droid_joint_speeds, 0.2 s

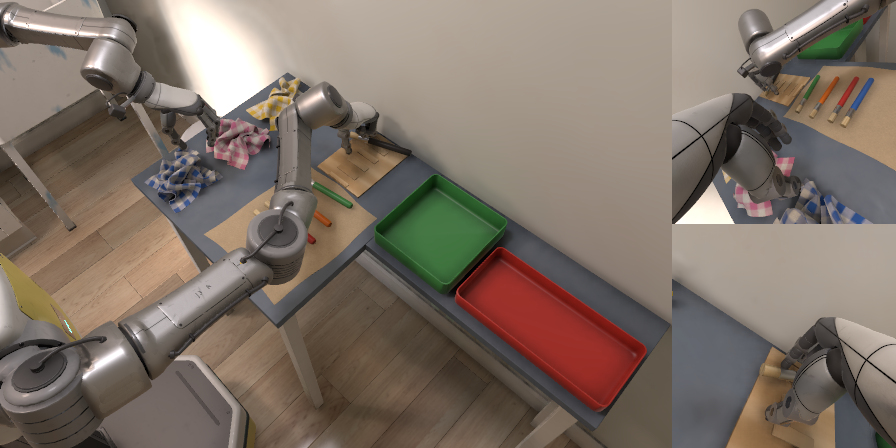R joints 77 16 -66 51 44 -64 58, 868 -13 25, 2 0 -100, 100 -3 2, 34, tips 13 16 136, 17 84 137, 7 47 72, -11 44 64. L joints 84 77 -74 116 -93 52 -146, 544 159 153, -5 -10 -99, -87 50 0, 44, tips 14 -21 134, 25 -81 136, 6 -81 136, -11 -81 131. Torso joints 579. Base. Camera 262 -660 968, 35 44 -83, 72 -69 -7

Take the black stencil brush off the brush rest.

[0.00, 0.00, 0.00, 0.00, 0.00, 0.00, 0.00, 0.59, 0.001, 0.002, -0.003, -0.001, 0.005, -0.005, 0.000, 0.000, 0.040, 0.000, -0.005, 0.031, 0.00, 0.00, 0.00, 0.00, 0.00, 0.00, 0.00, 0.58, 0.000, 0.000, 0.000, 0.000, 0.000, 0.000, 0.000, 0.000, 0.000, 0.000, 0.000, 0.000, 0.000, 0.000, 0.000, 0.00]
